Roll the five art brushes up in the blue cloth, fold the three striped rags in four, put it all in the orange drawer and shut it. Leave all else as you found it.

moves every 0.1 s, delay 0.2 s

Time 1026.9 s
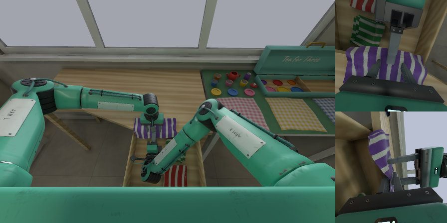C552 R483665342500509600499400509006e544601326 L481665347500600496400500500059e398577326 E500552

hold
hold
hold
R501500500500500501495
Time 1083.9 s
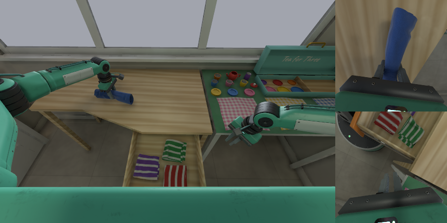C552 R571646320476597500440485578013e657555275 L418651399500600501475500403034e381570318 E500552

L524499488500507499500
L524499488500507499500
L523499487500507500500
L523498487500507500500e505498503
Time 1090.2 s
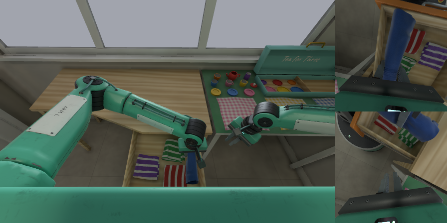C552 R571646320476597500440485578013e656555275 L528657310507600500400507499033e438582335 E500552

hold
hold
hold
hold
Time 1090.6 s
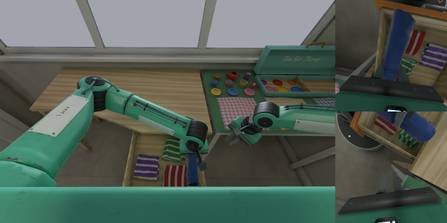C552 R571646320476597500440485578013e656555275 L529657309507600500400507500033e438582335 E500552

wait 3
L500502500
L500505500
L500509501
L500511501
L501512501
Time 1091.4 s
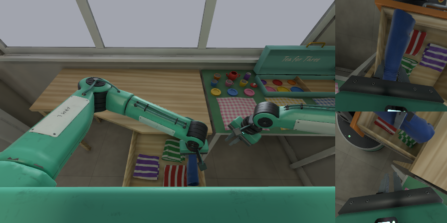C552 R571646320476597500440485578013e656555275 L529660309507600500400507499033e439583334 E500552

L501513501
L501514501
L501515501e503506498
L500515501
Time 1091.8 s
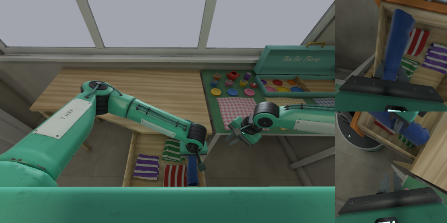C552 R571646320476597500440485579013e656555275 L529666310507600500400507500033e439587333 E500552

L500514500
L500513500
L501513499
L500514500
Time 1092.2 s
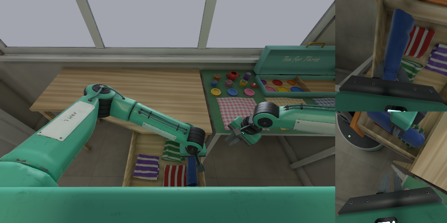C552 R571646320476597500440485579013e656555275 L530673311507600500400507500033e441589332 E500552

L500515500
L500515499
L500515499501500499500
L500515499
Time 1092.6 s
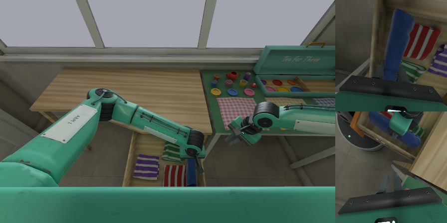C552 R571646320476597500440485579013e656555275 L530680311507600500400507500033e442593331 E500552

L500515499
L501513499
L501512499500500500500
L500510499
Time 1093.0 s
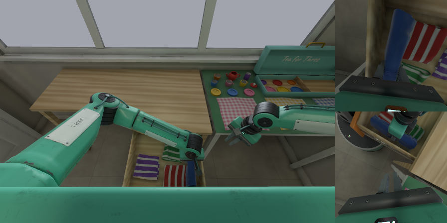C552 R571646320476597500440485578013e656555275 L531686311507600500400507500033e442597329 E500552

L499508499
L499505500
L499503500
hold
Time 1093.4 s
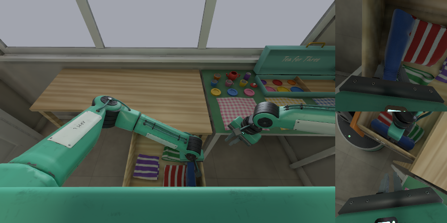C552 R571646320476597500440485579013e656555275 L531689311507600500400507500033e443599328 E500552

L500500499
hold
hold
hold
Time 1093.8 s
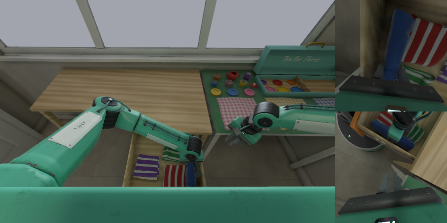C552 R571646320476597500440485579013e656555275 L531690311507600500400507500033e443600328 E500552

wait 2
L499500499
L499501499
L499503499
L499504500
L499504499
L500504499
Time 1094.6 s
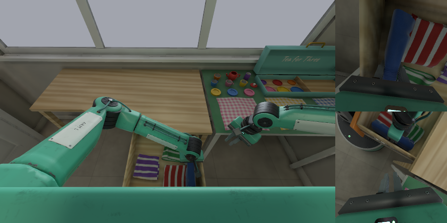C552 R571646320476597500440485579013e656555275 L531691311507600500400507500033e443600328 E500552

L500505499
L500505500
L499504500
L499503499
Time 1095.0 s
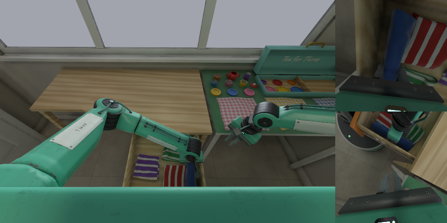C552 R571646320476597500440485578013e656555275 L531693311507600500400507500033e444602327 E500552

L499502499
hold
hold
hold
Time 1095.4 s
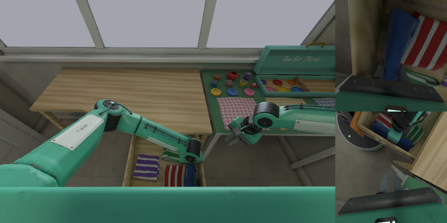C552 R571646320476597500440485579013e656555275 L531695311507600500400507500033e444602327 E500552

L500500499
hold
L499501499
hold
L499501499
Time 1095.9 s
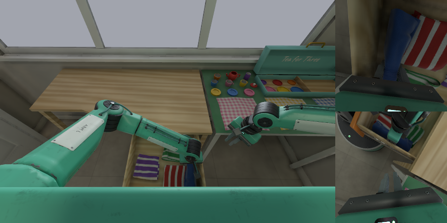C552 R571646320476597500440485579013e656555275 L531696311507600500400507500033e444603326 E500552

L499501500
hold
hold
L499499499
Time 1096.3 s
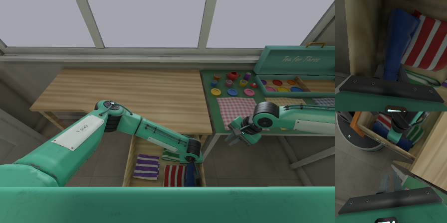C552 R571646320476597500440485578013e656555275 L531696311507600500400507500033e444603326 E500552

hold
hold
hold
hold
hold
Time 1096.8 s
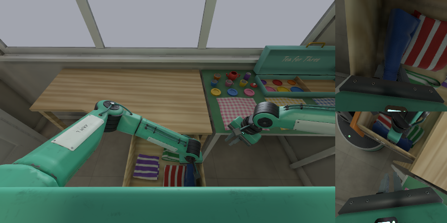C552 R571646320476597500440485578013e656555275 L531696311507600500400507500033e444603326 E500552

hold
L499499499500500500510
hold
L499499500500500500504
L499499500
L498499499500500500503
L498499499
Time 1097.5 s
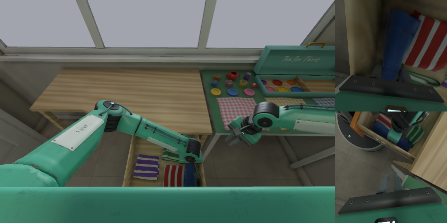C552 R571646320476597500440485578013e656555275 L531696311507600500400507500039e444603326 E500552

L498499499500500500503
hold
L498498499500500500503
L498498500
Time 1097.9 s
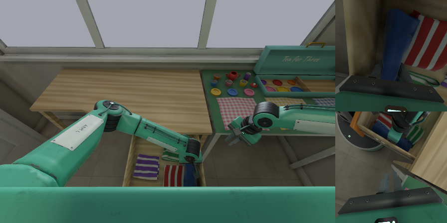C552 R571646320476597500440485579013e656555275 L530696311507600500400507500045e443603326 E500552

L498498500500500500504
L498498499
L498498499
L498497499
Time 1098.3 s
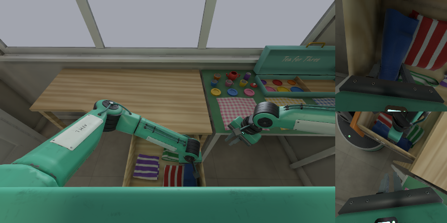C552 R571646320476597500440485579013e656555275 L530695311507600500400507500052e443602327 E500552

L499496499
L499494499
L499492500
L498490500
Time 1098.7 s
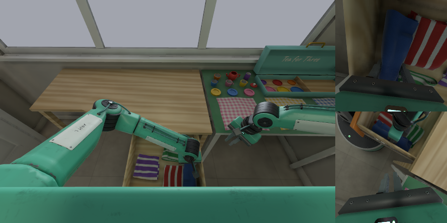C552 R571646320476597500440485579013e656555275 L529694311507600500400507500052e442602327 E500552

L499490499
L499489499
L499488499
L498487500
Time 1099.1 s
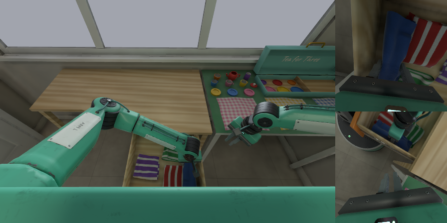C552 R571646320476597500440485579013e656555275 L529691311507600500400507500052e442600328 E500552

L498487499500500500503
L498486500
L498485499
L498483499
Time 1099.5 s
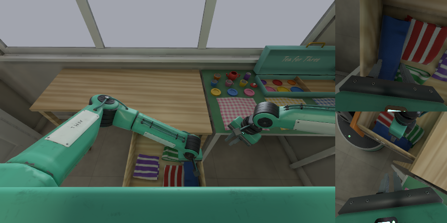C552 R571646320476597500440485579013e656555275 L529685311507600500400507499055e440597329 E500552

L497480500
L496476500
L496475499
L496475499
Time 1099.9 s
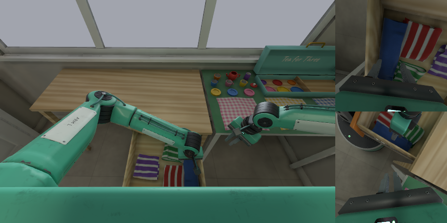C552 R571646320476597500440485578013e656555275 L528678311507600500400507499055e438593331 E500552

L496479499
L497484500
L498490499
hold
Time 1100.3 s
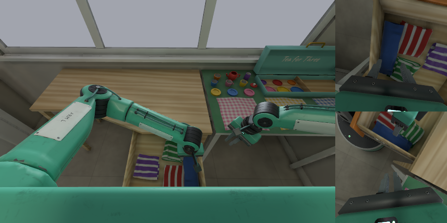C552 R571646320476597500440485578013e656555275 L527669311507600500400507499055e437588333 E500552

L499498499
hold
hold
L495494501500499500500
L490488502500498500503
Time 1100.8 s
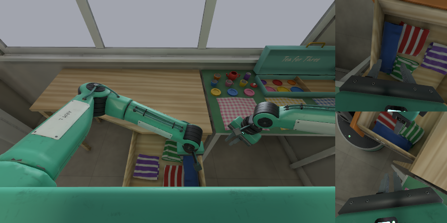C552 R571646320476597500440485579013e656555275 L526667311507600500400507499055e436587333 E500552

L485483504500496499500
L482480505500495500503
L478476506500495500500e478482503
L476474507500494500500
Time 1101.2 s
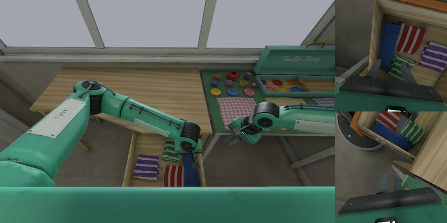C552 R571646320476597500440485579013e656555275 L522662312507600500400507495060e430584334 E500552

L474474507499493500500
L473474507499493500503
L472475508499493500500
L472477508499493500500
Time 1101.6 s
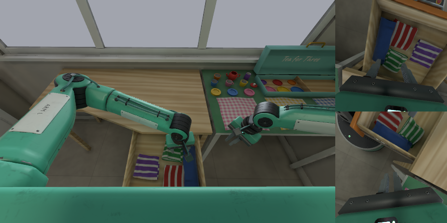C552 R571646320476597500440485578013e656555275 L512651315507600500401507486063e418576334 E500552

L471480508499492501500
L472484507500492501503
L472487507500492500500
L471489508499492500500
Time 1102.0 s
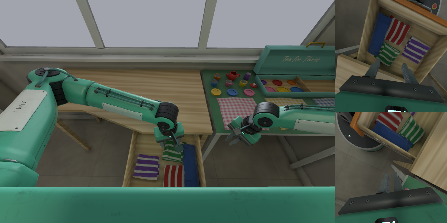C552 R571646320476597500440485578013e656555275 L501642319507600500403507476066e406570331 E500552

L469490508499491500500
L467490508498490500503
L464490509498489500500e464489482
L463491509498488500500
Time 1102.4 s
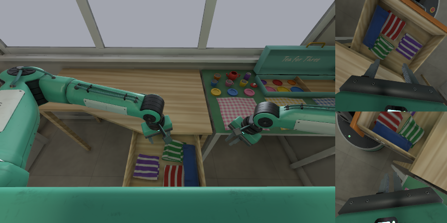C552 R571646320476597500440485578013e657555275 L487637323507600499408507462069e392567326 E500552

L461491509499488500500
L460491510498487500500
L459491510498487500500
L460492510498487500503
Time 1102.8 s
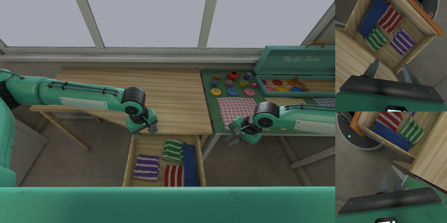C552 R571646320476597500440485578013e657555275 L471634327508600498416506446069e376563316 E500552

L460493509498487500500
L460493510498487499500
L461493510498487499500e475493471
L462493509498487500503e478492473
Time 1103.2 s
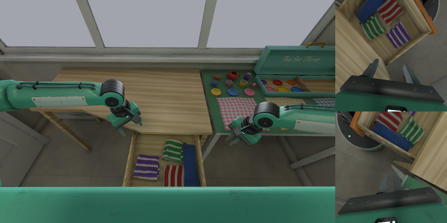C552 R571646320476597500440485579013e657555275 L457631330509600497426504433072e363562303 E500552

L464494509498487500500
L466494508498488500500
L468494508498489500500
L470495507498490500500
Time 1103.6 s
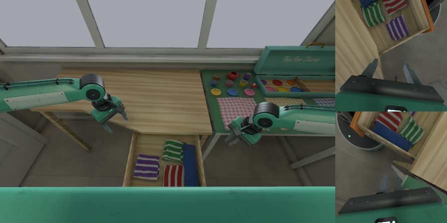C552 R571646320476597500440485579013e657555275 L442629335511599496440503420075e354559292 E500552

L474496506498491500500
L477496505499492500504
L481497504499494500500
L484497503499495500500
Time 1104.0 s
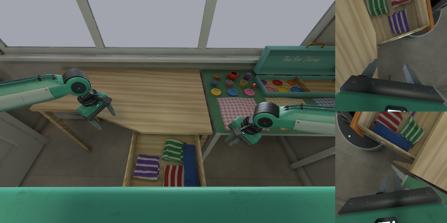C552 R571646320476597500440485579013e657555275 L430627338512599494452501412075e350559284 E500552

L489498502500496500500
L493499501500498500500
L497499500500499500500
hold
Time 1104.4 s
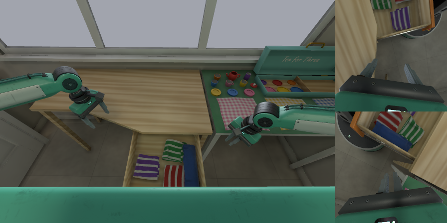C552 R571646320476597500440485579013e657555275 L424626339513599494458500409079e348559281 E500552

hold
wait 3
L501500499
hold
hold
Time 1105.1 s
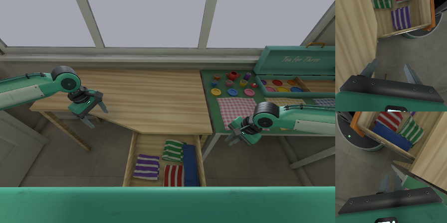C552 R571646320476597500440485578013e657555275 L423626339513599494458500409079e348559281 E500552

hold
R497500497499501501500
R493500495497502502503
R488500492496503502500
R486501490495504503500 L500499499
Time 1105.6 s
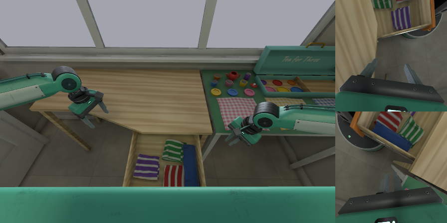C552 R570646319475597498441486580016e657556276 L424626339513599494458500409079e348559281 E500552

R483502488494505504500
R481503487494506504500
R478503486494506504500
R477503484494507505503
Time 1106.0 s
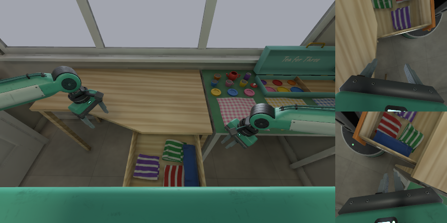C552 R563647315470595492447490584016e655557280 L424626339513599494458500409079e348559281 E500552

R476503483494508505500
R475504482494508505500e493505514
R474505481495507505500e492505515 Le500497502
R474505481496507505500
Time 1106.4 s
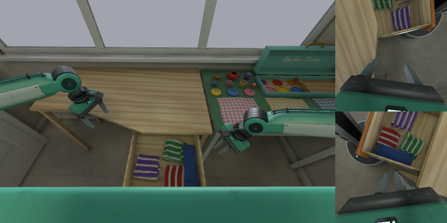C552 R555648309464592488456494590019e652559285 L424626339513599494458500409079e348559281 E500552

R474505481498507505500
R475505481499508504503
R474505481499508504500
R473506480500509504500
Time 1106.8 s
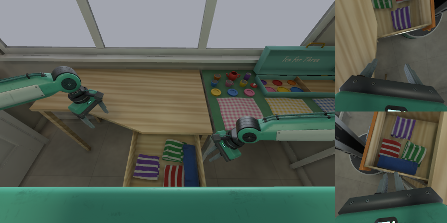C552 R542651300456589488467496594022e650563290 L424626339513599494458500409079e348558281 E500552

R471508479500509503500
R469508477501510504500
R468509476501511504500
R469510475501511504503
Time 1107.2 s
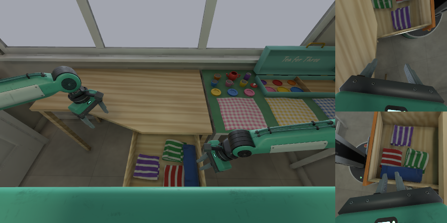C552 R531654292450586494480495598022e645574294 L424626339513599494458500409079e348558281 E500552

R470510475501510503500
R470510474502508503503
R472510474503506503500e477545500
R475509474503504502500
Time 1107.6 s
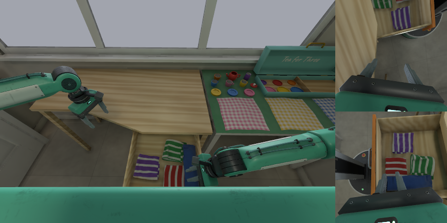C552 R519658283446584502494494600026e637594296 L424626339513599494458500409079e348558281 E500552

R478509472503502502500
R480509471503501501500
R483510469504500501500
R484509469504500500500
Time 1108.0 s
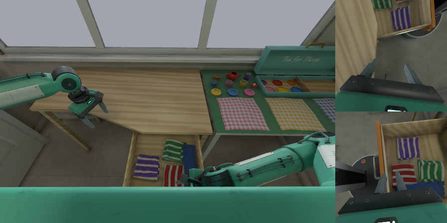C552 R509662273444582508499490600026e628611293 L424626339513599494458500409079e349558281 E500552

R486509473504500500500
R487510478505500499500e478526491
R490512485505500496500
R491513490505501492500
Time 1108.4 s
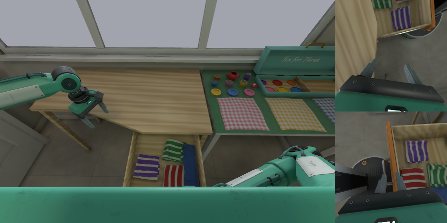C552 R503666262444582513500485599026e618625288 L424626339513599494458500409079e349558281 E500552

R492515493505503488500
R493516494505504484500
R494515494505504483500
R495513495504504483500
